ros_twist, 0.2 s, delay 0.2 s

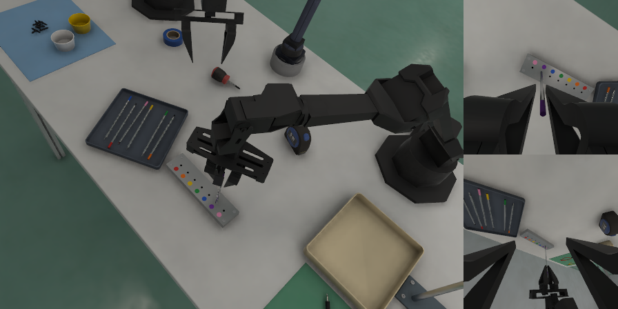R 307 -72 170, 41 40 -82, -70 71 -1, 66. L 503 147 126, 0 0 -100, 29 -96 0, 13. Camera 785 295 713, -48 -25 -84, -63 77 14

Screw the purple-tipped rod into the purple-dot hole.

right_twist: {linear: {x: 0.000, y: 0.000, z: 0.000}, angular: {x: 0.00, y: 0.00, z: 0.00}}
right_gripper: {position: 0.066}
left_twist: {linear: {x: 0.003, y: -0.004, z: 0.010}, angular: {x: -0.01, y: -0.02, z: 2.13}}
left_gripper: {position: 0.013}
